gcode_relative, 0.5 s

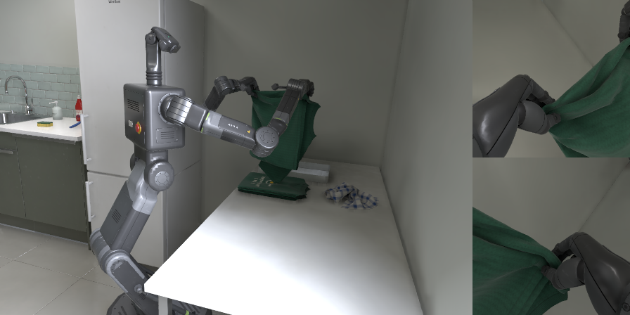R 658 -201 1312, 63 41 -67, 56 36 75, 2, tips 21 42 122, 22 62 127, 4 57 127, -12 49 122, -28 50 110. L 537 -3 1312, 78 12 -62, -61 -9 -79, 3, tips 15 -34 125, 21 -52 126, 2 -52 127, -11 -43 120, -28 -49 109. Base. Camera -553 -1385 1450, 56 79 -26, 82 -57 4

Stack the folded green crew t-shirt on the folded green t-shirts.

T1 G91 G1 X16.2 Y12.4 Z-27.7 A0.0 B0.0 C0.0 S0.0
T2 G91 G1 X15.9 Y12.1 Z-27.7 A-0.3 B1.3 C0.0 S0.0
